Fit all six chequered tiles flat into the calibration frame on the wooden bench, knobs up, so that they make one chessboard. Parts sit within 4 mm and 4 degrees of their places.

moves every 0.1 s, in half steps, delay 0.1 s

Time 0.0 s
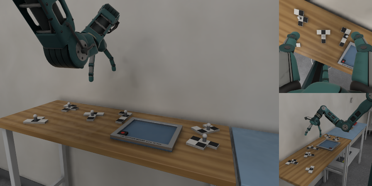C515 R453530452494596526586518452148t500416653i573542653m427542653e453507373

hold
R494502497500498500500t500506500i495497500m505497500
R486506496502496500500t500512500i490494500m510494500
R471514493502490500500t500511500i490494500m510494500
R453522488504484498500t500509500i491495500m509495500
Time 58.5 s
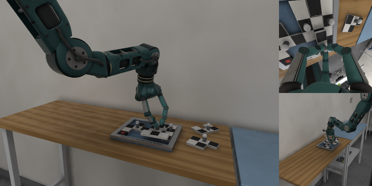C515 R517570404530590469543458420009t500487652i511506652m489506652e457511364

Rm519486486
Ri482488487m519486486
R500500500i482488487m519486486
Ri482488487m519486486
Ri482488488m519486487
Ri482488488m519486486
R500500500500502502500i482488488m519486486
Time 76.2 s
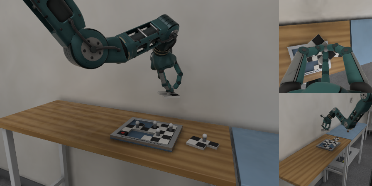C515 R531543429536590523555500416009t500488651i512507652m489506652e467506365

R463528506500462500500
R463526506500462500500
R465526506498462500500
R465526506498460502500
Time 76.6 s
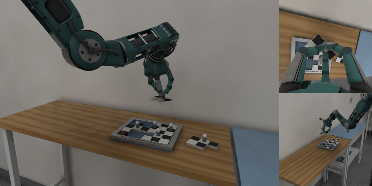C515 R523549430528590533576500435009t500488651i512507651m489506652e466507364

R465526506500460502500
R465528506500462500500
R465528506500462500500
R465528506500462500500
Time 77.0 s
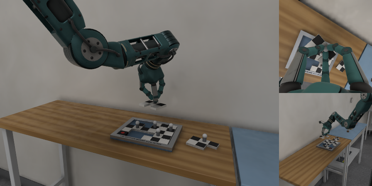C515 R515555432517591539592499460009t500488651i512507651m489506652e467506365

R465530506500464500500
R467534506500466502500
R473536505500470502500
R484540502500480500500
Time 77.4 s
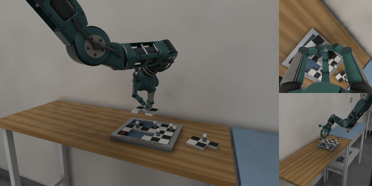C515 R507561433506590542599500487009t500488651i512507651m489506652e468504368

R490544501498490500500
R494534501498496500500
R500520500
hold
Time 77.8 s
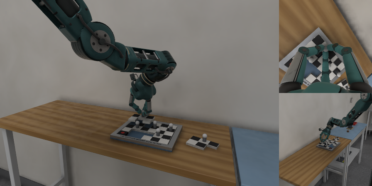C515 R504570434501591542600500497009t500488651i512507651m489506652e470501371

R500502500
R500500500
hold
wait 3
R500500500500500502500
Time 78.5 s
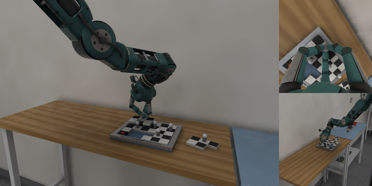C515 R505571434502591542600500497009t500488651i512507651m489506652e471501371

R502500500500498504500
R504502502500498504500
R502506500498498504500
R500508500498500504500
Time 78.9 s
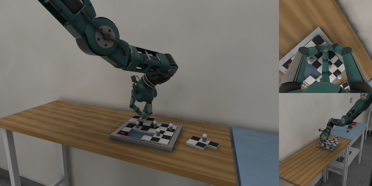C515 R505572434499591542600502498009t500488651i512507651m489506652e473499372

R500508500
R500510500
R500512500
R500510500
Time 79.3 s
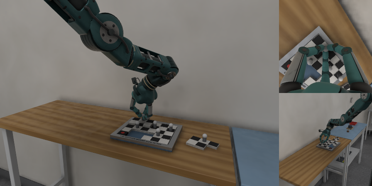C515 R505574434498591541600503498009t500488651i512507651m489506652e475496374

R500508500
R500506500
R500504500
hold
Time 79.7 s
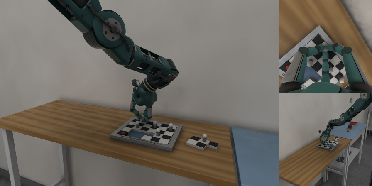C515 R505576434498591541600504498009t500488651i512507651m489506652e476494375

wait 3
Rt500507496i490494494m510494494
Rt500501500i499500500m501500500
Rt500499500i501500500m499500500
Rt500498500i501501500m499501500
R500502500t500498499i501501499m498501499
Rt500497500i502501500m498501500
Rt500493500i506503500m493504500
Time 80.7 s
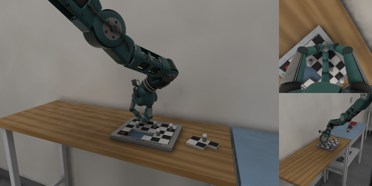C515 R505576434498591541600503498014t500485652i514508652m487507652e477494375

Rt500494501i506504501
Rt500495501i504502501
hold
R500494498m499501501
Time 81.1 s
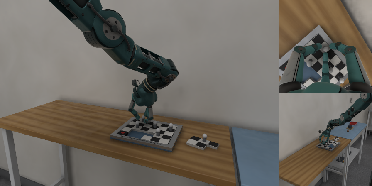C515 R505576434498591541600504498027t500478652i520511652m481511652e477494375

R501482494
R508468483500504500500
R520454470500514500500
R529454461500524500500
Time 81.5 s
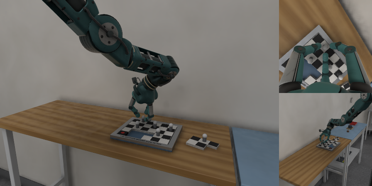C515 R506572432498591541600503497029t500478653i520511653m480511653e474498372

R539462458500532500500
R547474459502536498500
R549484461502538498500
R549490463500538500500
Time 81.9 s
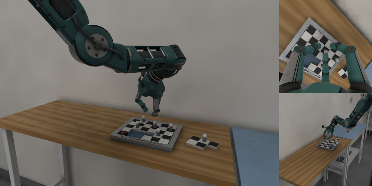C515 R514564424508591541597503475029t500477653i520511653m480511653e470505363

R550494466500538498500
R550496466500540498500
R548498465500540498500
R550498466498538498500
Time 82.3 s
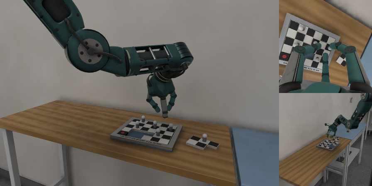C515 R525562416520591537586503448029t500477653i520511653m480511653e469507358

R548502465498538498500
R550504468500538498500
R548506467500538498500
R550506466500538498500
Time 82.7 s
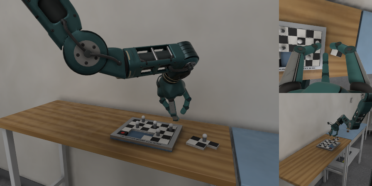C515 R536563408530591529567502426029t500477653i520511653m480511653e469508354

R548508465498538500500
R546510469498536500500
R541514475500532498500
R535516478500526498500
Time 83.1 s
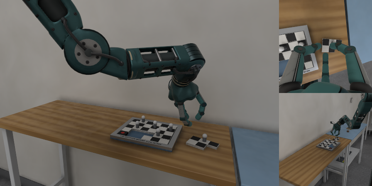C515 R547564401537591519544501410029t500477653i520511653m480511653e471507353

R528516481498520498500
R518516488498514498500
R507516495500508500500
R502512498
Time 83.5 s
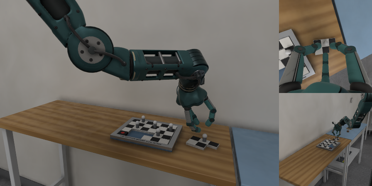C515 R553568396540591512529500404029t500477653i520511653m480511653e473506352

hold
hold
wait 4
R500500502
hold
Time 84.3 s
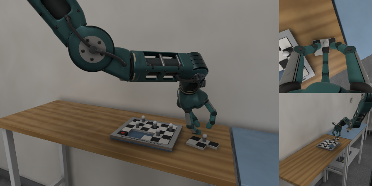C515 R553569396540591512528500404029t500477653i520511653m480511653e473506353

hold
hold
R504508500
R510518503
R514528504
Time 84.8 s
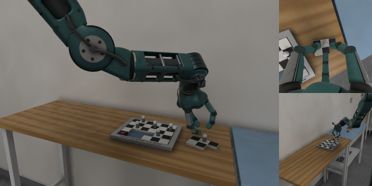C515 R554570396540591512528500404029t500477653i520511653m480511653e474505353

R516532504
R514526504
R508518501
R502508500
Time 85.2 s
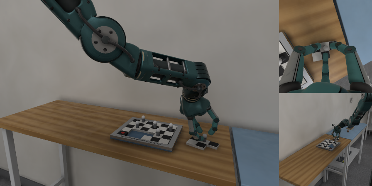C515 R557576397540591512528500404029t500477653i520511653m480511653e480500355

R500502500
hold
hold
Rt500503500i497498500m503498500
Rt500505500i495497500m505497500
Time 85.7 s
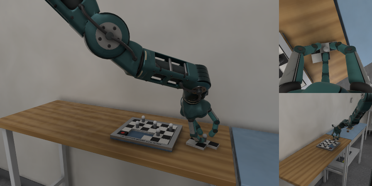C515 R557577397540591512528500404029t500477653i520511653m480511653e481499355

Rt500505500
Rt500505500i495497500m505497500
Rt500505500i495497500m505497500
Rt500505500i495497500m505497500
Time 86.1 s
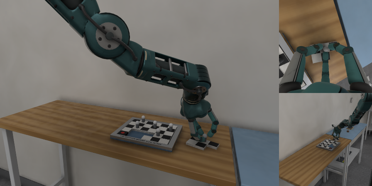C515 R557577397540591512528500404018t500483653i515509653m485509653e481499355

Rt500505500i494497500m505497500
Rt500503498i494497497m505497497
Rt500510494i486492491m513492491
Rt500516490i479488484m521488485
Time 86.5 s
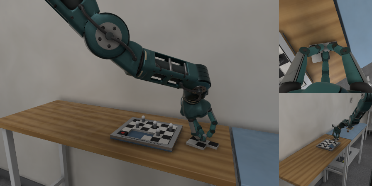C515 R557577397540591512528500404012t500486653i512507654m488507653e481499355

R500498500t500517490i478487484m522487484
R500488500t500516491m521488485
R498476502t500515492i479488486
R487456505500498498500m521488486
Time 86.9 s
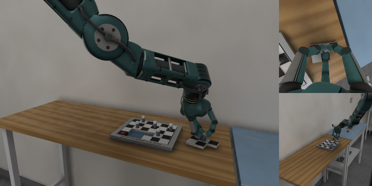C515 R557576397540591512528500404009t500488652i511506652m489507652e480500355

R471444507500496498500
R443444509500492500500
R422452515500490500500
R405466519500486500500
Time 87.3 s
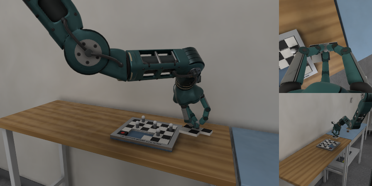C515 R548565399540591514532500405009t500488652i511506652m489506652e471507353

R399480522500484500500
R397490522500484500500
R397498522500486500500
R397506522500486502500
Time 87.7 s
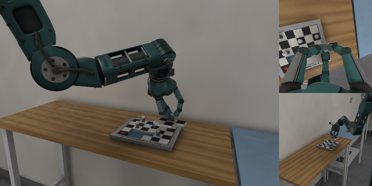C515 R526561404539590518543500410009t500488652i511506652m489506652e454516350

R401510521500486502500
R413518518500486500500
R432526514500490500500
R459534509502494500500
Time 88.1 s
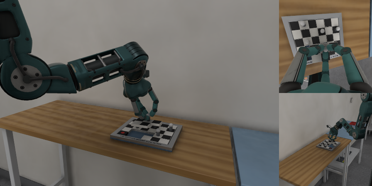C515 R506564408537591521551499414009t500488652i511506652m489506652e440520346

R483536504
R496528502500498502500
R500516500
R500506500
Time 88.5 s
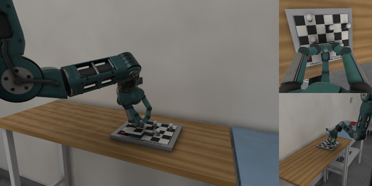C515 R502571409536591522553500415009t500488652i511506652m489506652e436520344

hold
hold
R502500500502500502500
R502502500502498504500
R502504500502498504500
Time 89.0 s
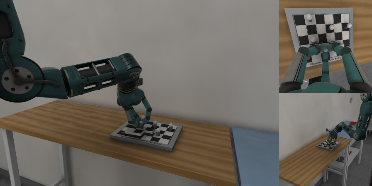C515 R502571409535591523553501415009t500488652i511506652m489506652e437520345

R502504500504498504500
R502506500
R500510500500500502500
R500512500500500502500
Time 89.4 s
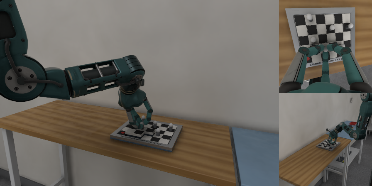C515 R503572409532591525554504416009t500488652i511506652m489506652e438520345

R500510500
R500510498
R500508498
R498506500
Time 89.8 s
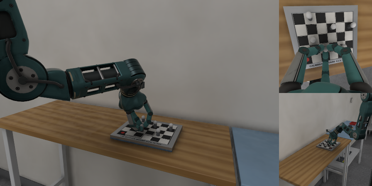C515 R503575409531592525554504416009t500488652i511506652m489506652e438520345

R498504500
hold
hold
hold
hold
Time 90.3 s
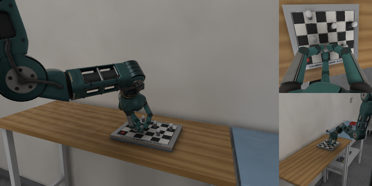C515 R503576409531592525554504416009t500488652i511506652m489506652e438520345

R500502500
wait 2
Rt500508497i488494494m511494494
Rt500501500i499500500m501500500
Rt500499500i501500500m499500500
Rt500499500i501501500m499501500
Rt500498499i501501499m499501499
Rt500497499i502501499m498501499
Rt500492500i507504500m493504500
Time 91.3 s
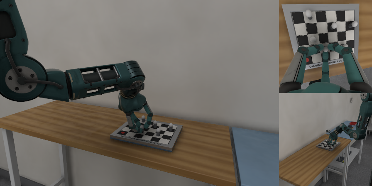C515 R503576409531592525554504416014t500485652i514508653m487508652e438520345

Ri507504500
Ri505503500
hold
R500494498
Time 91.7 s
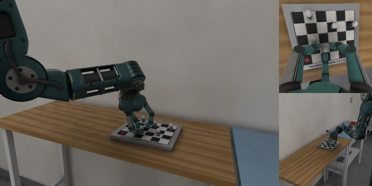C515 R503576409531592525554504416029t500478652i520511652m481511652e438520345

R496486496
R489472491
R482454486
R476436479
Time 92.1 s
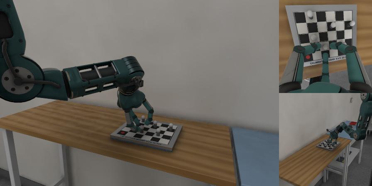C515 R501571408531592525554504416030t500477652i520512652m480512652e437520344

R469424472
R467422470
R469430472
R475440475
